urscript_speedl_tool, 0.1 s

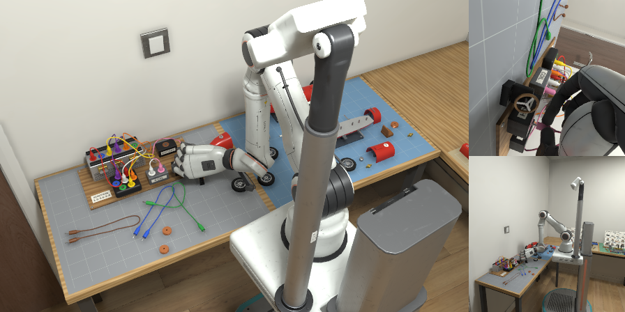R -174 1203 1147, -48 36 80, -86 -2 -51, 0, tips 22 53 154, 28 78 158, 9 64 91, -14 61 80, -31 59 73. Base. Camera 1269, -1 73 69, 100 1 0

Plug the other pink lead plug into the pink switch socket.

speedl(in_tool([0.000, 0.000, 0.000, 0.00, 0.00, 0.00]), a=5)
rq_move(255)
set_thumb([-0.008, -0.010, 0.019])
set_index([-0.006, 0.015, 0.025])
set_middle([0.002, 0.000, -0.009])
set_ring([0.000, 0.000, 0.000])
set_little([0.000, 0.000, 0.000])
set_base([0.000, 0.000, 0.00])
